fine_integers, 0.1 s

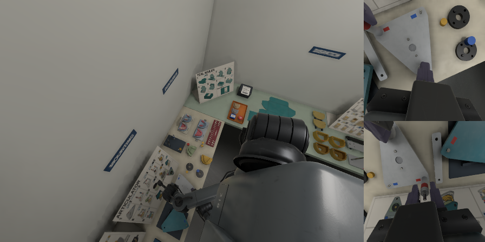R 228 -6 78, -1 0 -100, -4 100 0, 27. L 107 -69 42, 34 -22 -91, -54 -84 0, 0. Base. Camera 188 -58 1018, 21 -43 -88, -90 -43 0
22809,-626,7764,696,-31342,-7,2680,10710,-6940,4233,28422,-8430,6054,0,0,0,0

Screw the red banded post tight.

22852,-715,7664,2472,-31252,-2,2680,10662,-6903,3930,28424,-8453,6024,14,-12,-15,3
